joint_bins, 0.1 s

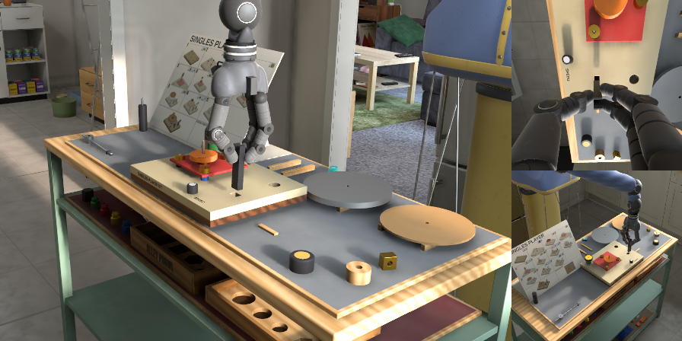R joints 106 20 -124 91 -61 15 -14, 828 -84 139, -1 0 -100, -100 10 1, 7, tips 0 -15 176, 15 14 178, -15 14 178. Torso joints 810. Base. Camera 1512 809 500, -60 -73 -33, -78 62 3

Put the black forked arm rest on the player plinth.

128 128 128 128 128 128 128 0 128 128 128 128 128 128 128 128 128 128 128 128 128
